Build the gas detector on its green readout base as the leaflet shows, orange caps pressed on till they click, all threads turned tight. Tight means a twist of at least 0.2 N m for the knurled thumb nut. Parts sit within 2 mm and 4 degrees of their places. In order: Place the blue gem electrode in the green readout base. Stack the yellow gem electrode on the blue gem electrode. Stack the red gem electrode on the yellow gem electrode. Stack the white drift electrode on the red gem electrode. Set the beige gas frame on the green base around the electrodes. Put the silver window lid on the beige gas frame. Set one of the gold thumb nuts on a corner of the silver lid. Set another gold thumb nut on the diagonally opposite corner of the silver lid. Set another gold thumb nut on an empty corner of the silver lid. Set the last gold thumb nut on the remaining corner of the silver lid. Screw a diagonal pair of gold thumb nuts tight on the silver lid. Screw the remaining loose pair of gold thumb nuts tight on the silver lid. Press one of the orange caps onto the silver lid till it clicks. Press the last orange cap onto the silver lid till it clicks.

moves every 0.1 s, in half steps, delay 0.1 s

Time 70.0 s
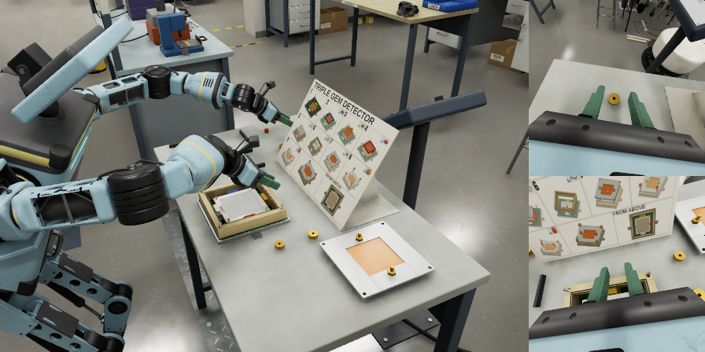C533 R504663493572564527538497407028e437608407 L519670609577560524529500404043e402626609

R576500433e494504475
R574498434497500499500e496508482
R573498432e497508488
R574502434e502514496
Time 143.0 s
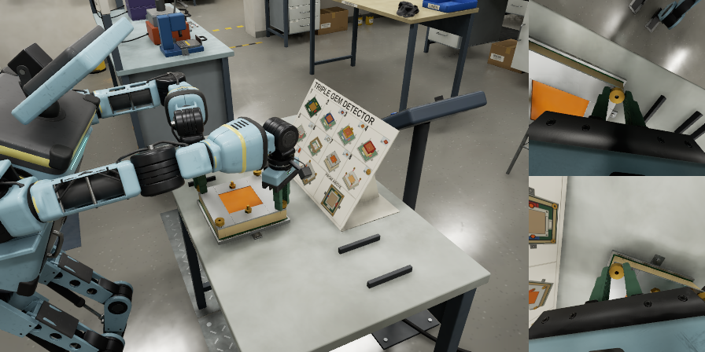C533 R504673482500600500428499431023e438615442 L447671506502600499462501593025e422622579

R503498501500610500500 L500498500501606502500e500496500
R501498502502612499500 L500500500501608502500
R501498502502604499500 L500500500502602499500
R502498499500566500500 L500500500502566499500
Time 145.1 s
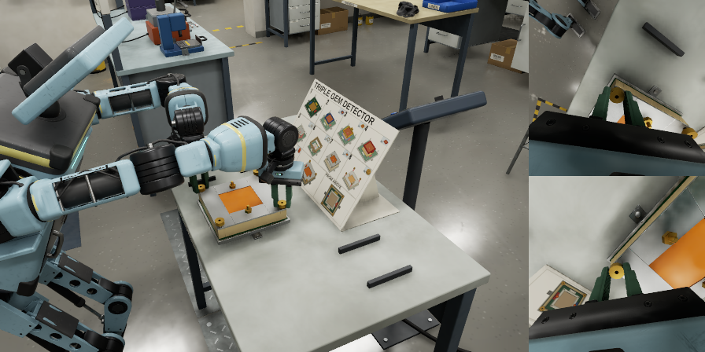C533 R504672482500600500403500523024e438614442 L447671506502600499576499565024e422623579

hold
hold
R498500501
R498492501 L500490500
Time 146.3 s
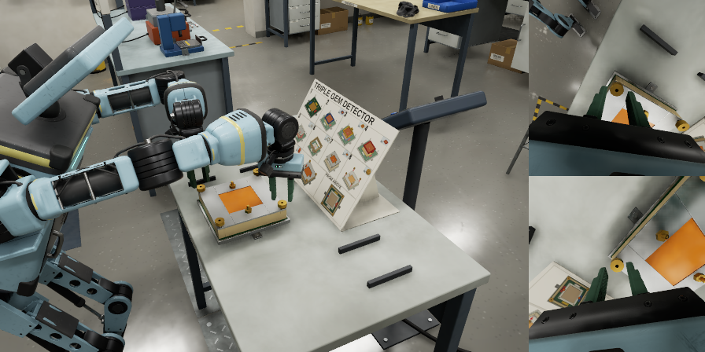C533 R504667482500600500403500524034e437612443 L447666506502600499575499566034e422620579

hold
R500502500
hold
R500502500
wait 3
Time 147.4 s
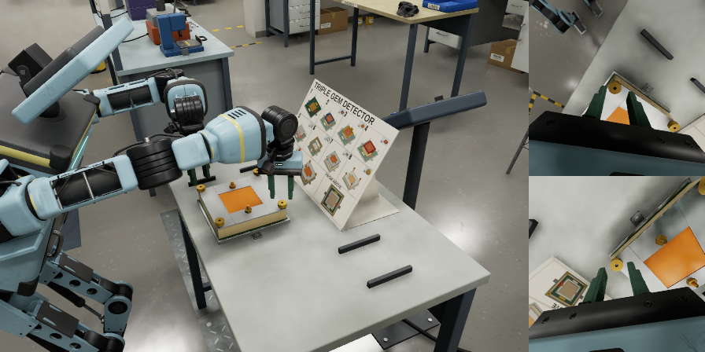C533 R503664481500600500400500503037e437609440 L448663507501600499561500579037e421619579

R483500475500404500500 L516500523502408499500
R482500474500396500500 L517500525500400500500
R480502475500394500500 L517502525498396501500
R479500473500394500500 L520500525500396500500
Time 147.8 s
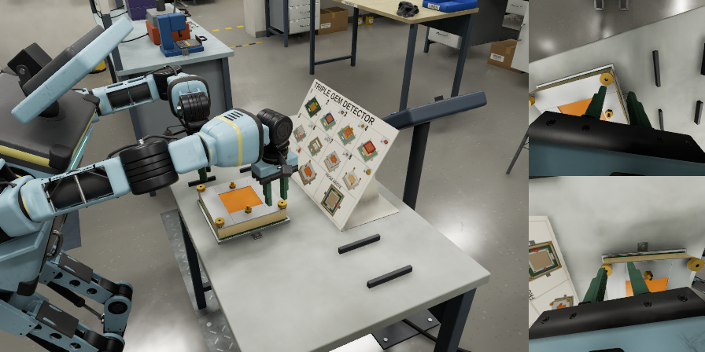C533 R499664475500600500426500433037e438605428 L452663512501600500492500600037e420617582

R479498473500394500500 L520500525501396502500
R482498474500394500500 L517498525500398500500
R480500475500394500500 L516500523500398500500e492486514
R478500476500394500500 L519500524500396500500e495490510
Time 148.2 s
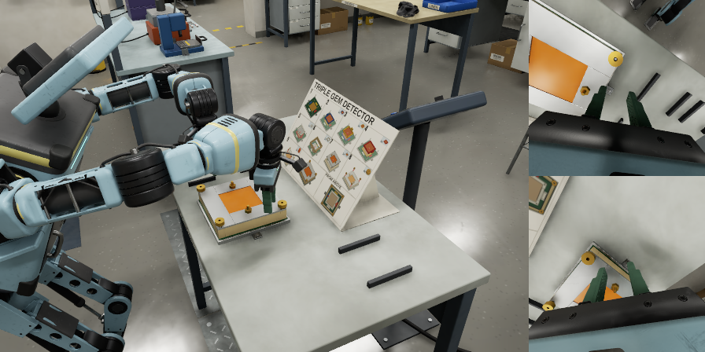C533 R494664469500600500499500400037e437604417 L456663518500600500423500564037e419616585

R478500479500394500500 L520500521502396499500e495492508
R478500483500394500500 L520500518502396499500
R476500487500392500500 L524498516500396500500
R476502487500394500500e493500469 L523502514500396500500
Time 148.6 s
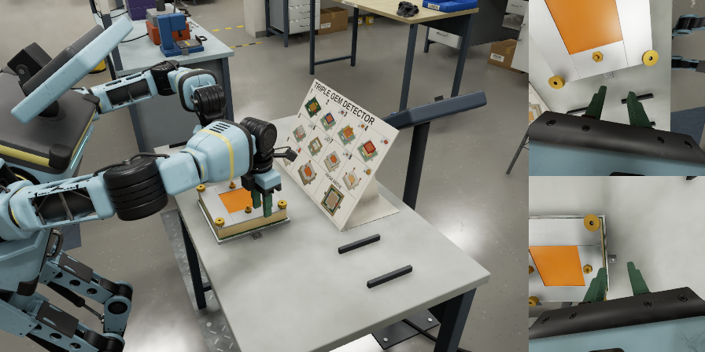C533 R489664465500600500573500431037e436605408 L460662522500600500401500489037e418615586

R474500488500394500500 L523500512502396499500
R473500491500394500500 L525500510502396499500
R473500493500394500500 L526500508502396499500
R470500497500392500500 L525500506502396499500
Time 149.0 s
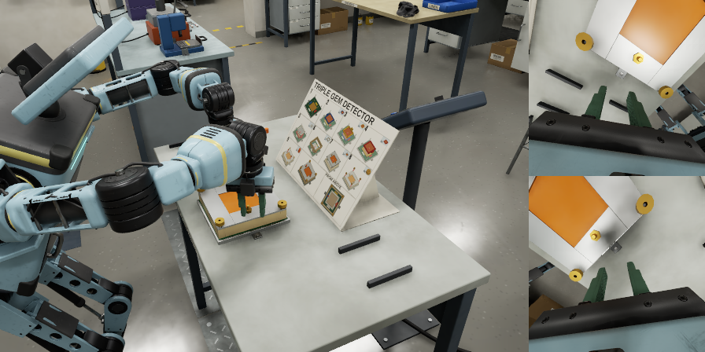C533 R483664463500600500600500506037e435606402 L466662525500600500439500421037e418614585

R470500497500394500500e495502480 L525500503502398499500e505488485
R469500500498394501500e495502484 L527500502502396499500e506488482
R469500503498394501500e496506486 L529500498502396499500e504494484
R468502505501392502500e495508484 L530500496500396500500e507494477
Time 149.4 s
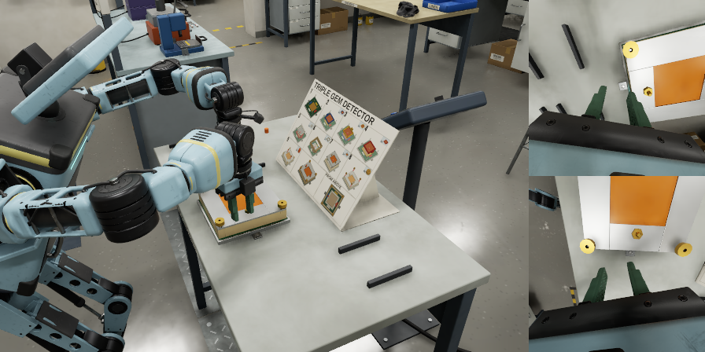C533 R476664463500600500564500577037e434607398 L472662525499600501514501401037e420612581

R468502505501392502500e495506484 L530498496500396500500
R466500506500394500500 L530500496502398499500
R466500506500394500500 L530502496502398499500
R468500505500394500500 L531500493499396498500
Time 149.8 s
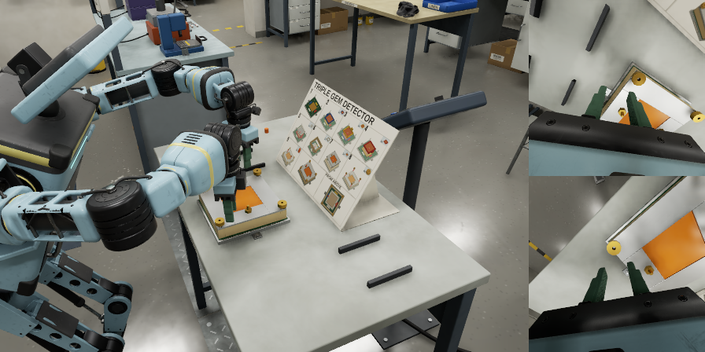C533 R469664464500600500487500599037e433609395 L479662524499600500580500440037e422611575

R470500504500400500500e497504490 L532500495499396498500
R473502505500410500500e498498497 L530500496502396499500
R480510503498438501500e499506494 L527500495502404499500
R489518502500466500500 L525502494500414500500
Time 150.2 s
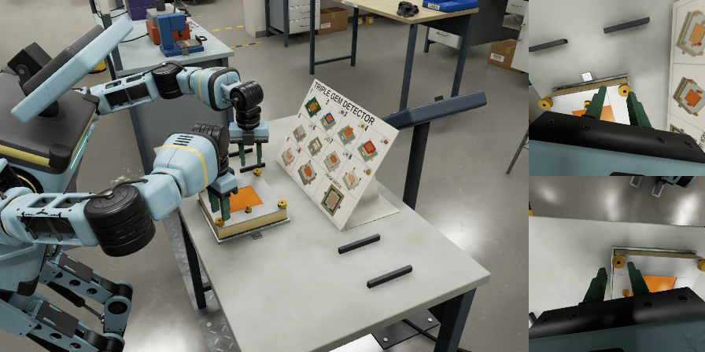C533 R463665464500600500430500571037e433610393 L485662523500600499599500514037e423611569

R496514500500486500500 L518510496500440500500
L511518498502468499500
L504514500502486499500
L501504502
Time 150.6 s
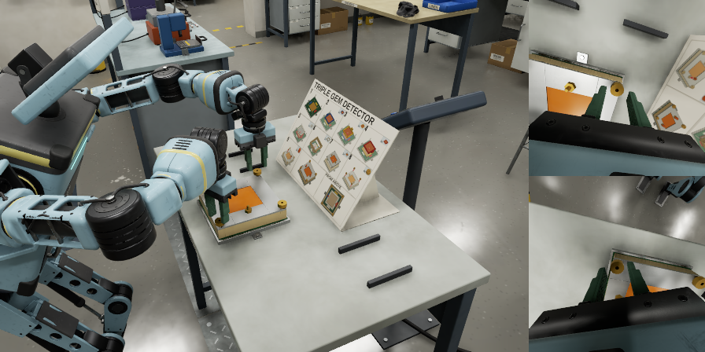C533 R463667465500600500425500567037e433611393 L488665523501600500590500543037e424612566

hold
hold
R501504502500496500500 L500504500500496500500
R501508502500490500500 L500510500498492501500
R500514500500486500500 L500514500498488501500
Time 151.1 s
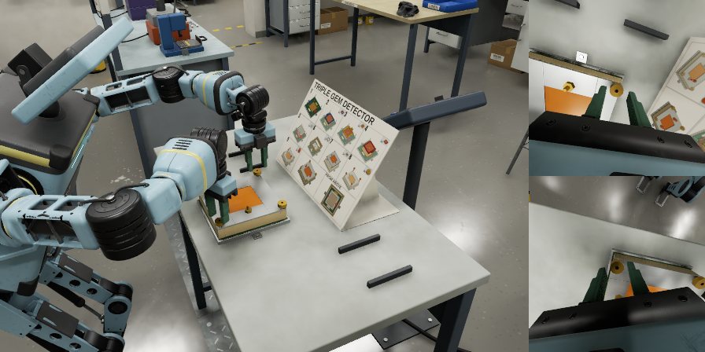C533 R463667465500600500424500565037e433612393 L488666523501600500589500545037e424613566

R500516500500484500500 L500514500500484500500
R500516500500484500500 L500516500502484499500
R500514500500484500500 L500516500500484500500
R500512500499486498500 L498514501500486500500
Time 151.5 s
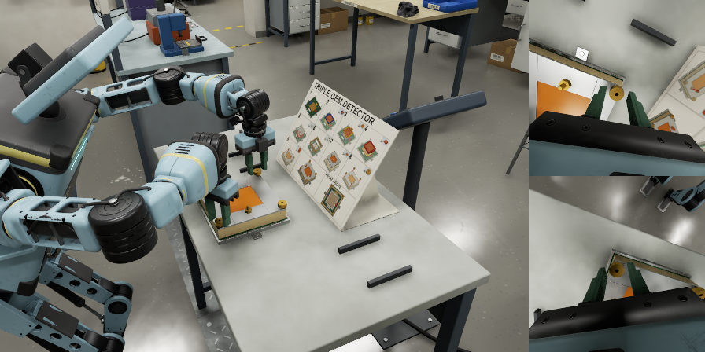C533 R463671465500600500417500555037e433614393 L488669523501600500583500555037e424614566

R500510500499490498500 L498512501500490500500
R500506500500494500500
hold
hold
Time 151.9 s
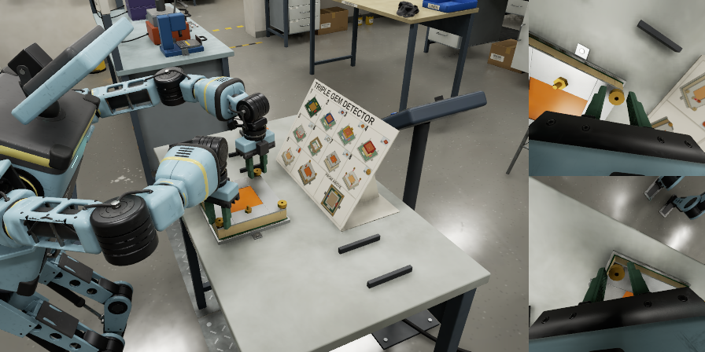C533 R463672465500600499413501550037e433614393 L488671523500600500580500560037e424615567

R500498500500500500463 L500500500499500498463
hold
L500500500500500500500
hold
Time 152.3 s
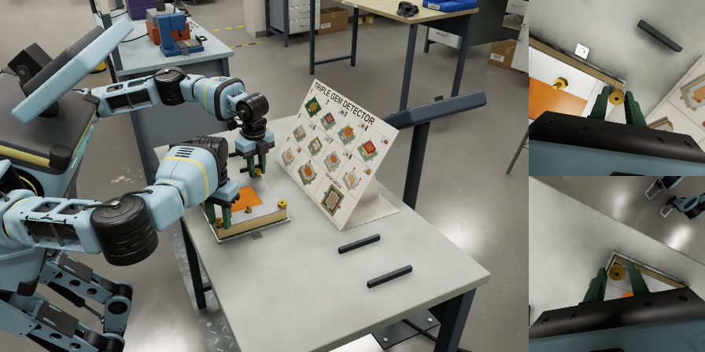C533 R463672465500600499413501550037e433614393 L488671523501600499580500560025e424615567

hold
hold
hold
hold
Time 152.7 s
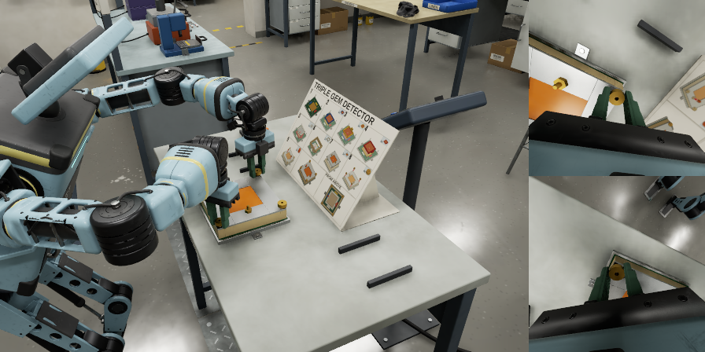C533 R463672465500600499413501550025e433614393 L488671523501600499580500560025e424615567

R500500500500508500500 L502500499500508500500
R500500500500546500500 L502500499500546500500
R500500500500588500500e499488503 L502500499500586500500
R500500500502606499500 L500500500500606500500
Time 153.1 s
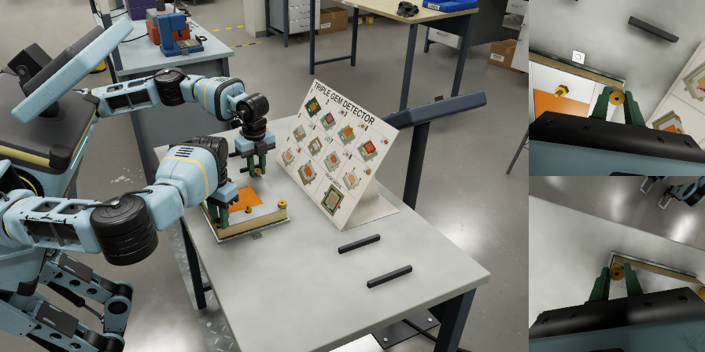C533 R463672465500600499435501576025e433613394 L488671523501600499595500531025e424616567

R500500500502608499500 L500500500500610500500
R500500500500610500500 L499498498500612500500
R500500500500610500500e500488504 L499498498500610500500
R500500500500610500500 L499498498500610500500
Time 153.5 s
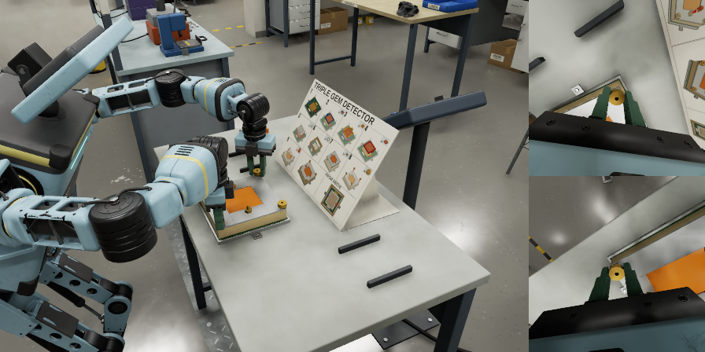C533 R463672465500600499512501599025e433612394 L488671523501600500587499450025e425617567

R500500500502610499500 L499498498500610500500
R500500500502610499500 L499498498500610500500
R500500500500610500500e498490501 L499498498500610500500
R500500500500610500500 L500498500500610500500
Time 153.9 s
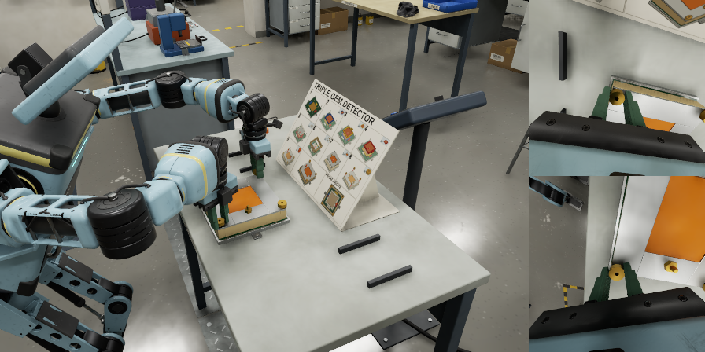C533 R463672465500600499582500557025e433610394 L488671523501600500520500402025e425618567

R500500500502608499500e497488499 L498498501500610500500
R500500500502608499500 L498498501500608500500
R500500500500610500500 L498498501500608500500
R500500500500610500500e500486507 L498498501500610500500
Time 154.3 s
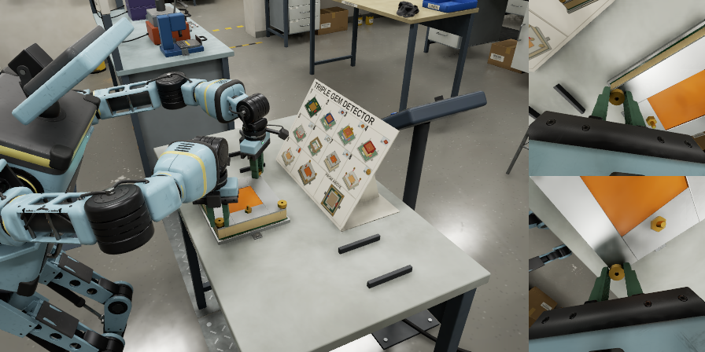C533 R463672465500600500597500477025e433608394 L488671523501600500441501419025e425619567

R500500500500608500500 L498498501500608500500
R500500500500610500500 L500498500500610500500
R500500500500608500500 L500498500500608500500
R500500500500608500500e499486505 L501498502500608500500
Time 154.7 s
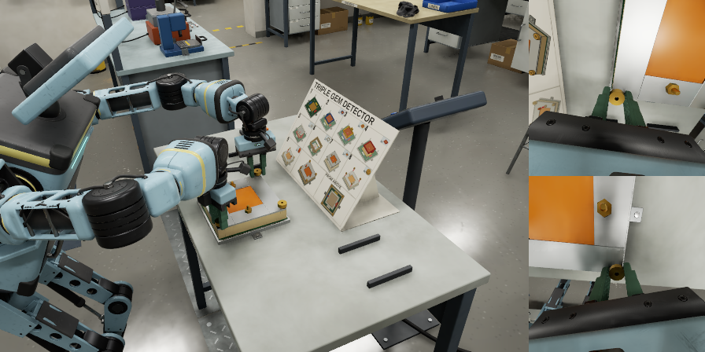C533 R463672465500600500548500412025e432606394 L488671523501600500401501490025e425620567

R501500502500608500500 L501498502500608500500
R501500502500610500500 L501498502500610500500
R500498500500610500500e497482507 L501498502500610500500
R500498500500610500500 L501498502499610498500
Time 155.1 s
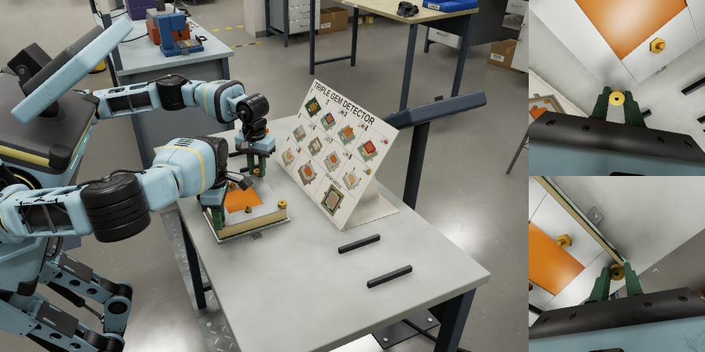C533 R463672465500600500468500405025e432602396 L488671523501600500426501567025e425620568

R500498500500608500500 L501498502499608498500e501494502
R501498502500608500500 L501498502502608499500
R501498502500608500500 L503498501502608499500
R501498502502610499500e495480508 L502498499500610500500
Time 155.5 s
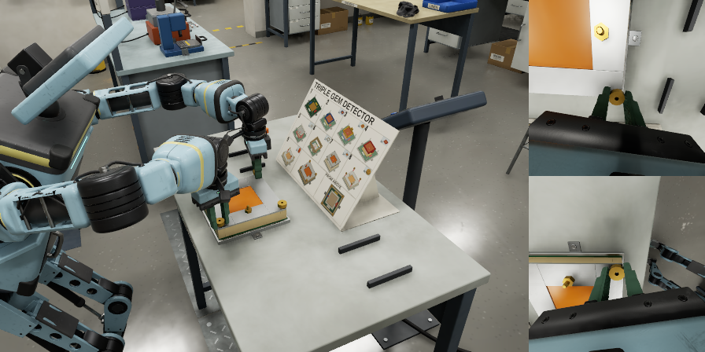C533 R463673465500600499408500460025e431599397 L488671523501600500499500600025e425620568

R501498502500604500500 L502498499500602500500
R501498502500564500500 L500498500500564500500
hold
L500498500
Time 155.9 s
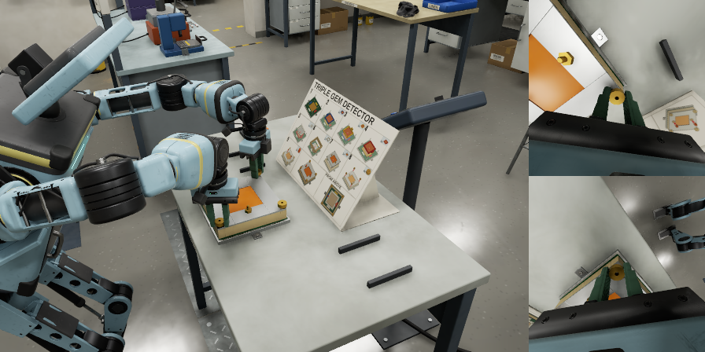C533 R463673465500600499400500508025e430596398 L488671523501600500546500589023e425620567

L500498500500500500500
R501498502502500499510 L500498500500500500510
R501498502502500499508
hold
hold
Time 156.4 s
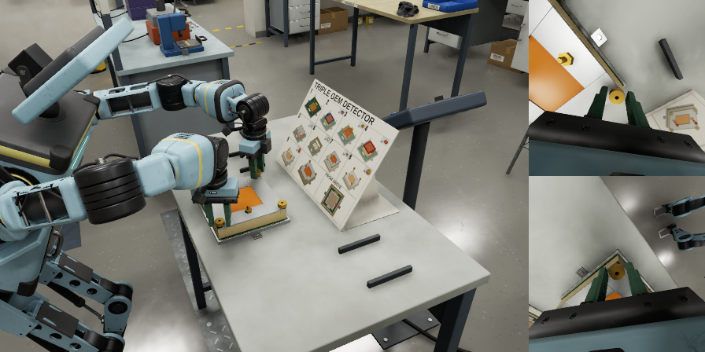C533 R463672465500600500400500509033e430596398 L488671523501600500546500589033e425620567

R499500498500492500500 L500500500500492500500
R499500498498452501500 L500500500500454500500
R500500500498412501500 L500500500500414500500
R500502500500394500500 L500502500500394500500
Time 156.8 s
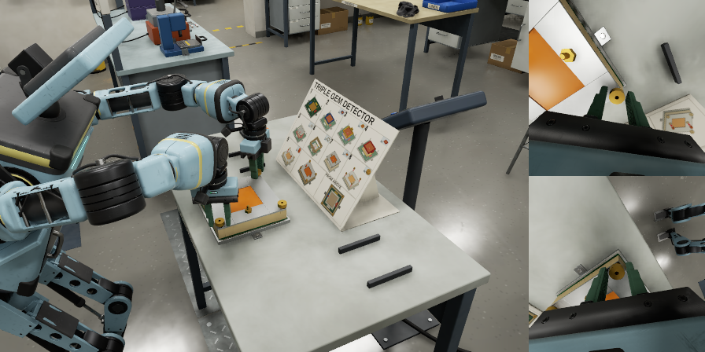C533 R463672465500600499401500484033e431598397 L488671523501600500524500597033e425620567

R500502500500390500500e502514492 L500500500499390498500
R500500500500390500500 L500500500499390498500
R500500500500392500500 L500500500500390500500
R500500500500392500500e501512495 L500502500500392500500
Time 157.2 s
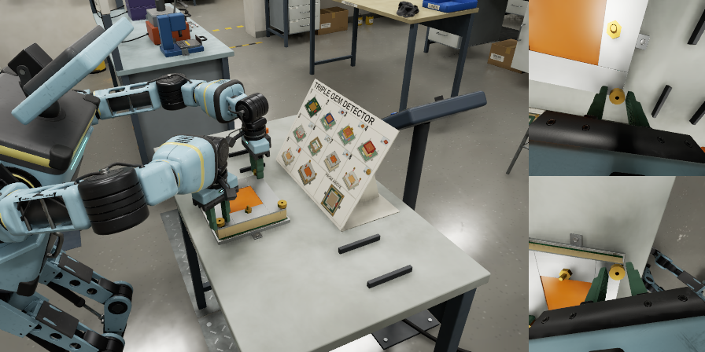C533 R463672465500600500446500416033e432602396 L488671523502600500444501583033e425620568

R500500500500390500500 L500500500500392500500
R500498500500390500500 L501498502500390500500e499492498
R500500500500392500500 L500498500500390500500
R499502498500390500500e501512495 L499500498500390500500
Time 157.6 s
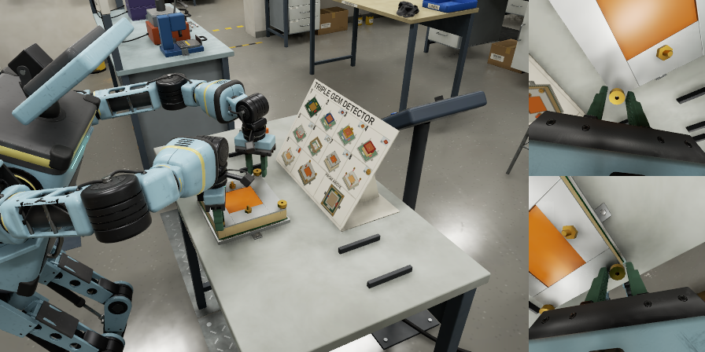C533 R463672465500600499525500403033e432605395 L488671523501600501401501515033e425619567

R500502500500390500500 L500502500499390498500
R500500500500392500500 L500500500499392498500
R500500500500392500500e502510499 L498502501498392501500
R500500500500390500500 L500500500500390500500
